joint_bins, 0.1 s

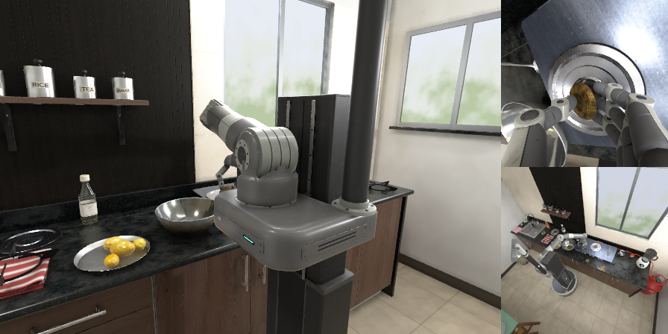R joints 95 76 -57 56 44 99 25, -205 -669 957, 29 -11 -95, -89 33 -31, 29, tips 0 -26 175, 30 24 178, 0 27 178, -30 24 177. Torso joints 861. Base. Camera 429 485 1346, -55 -81 -21, -83 56 1

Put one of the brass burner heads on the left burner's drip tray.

126 129 126 128 127 126 131 75 128 126 128 128 129 128 128 131 128 128 129 128 128 128 128 128
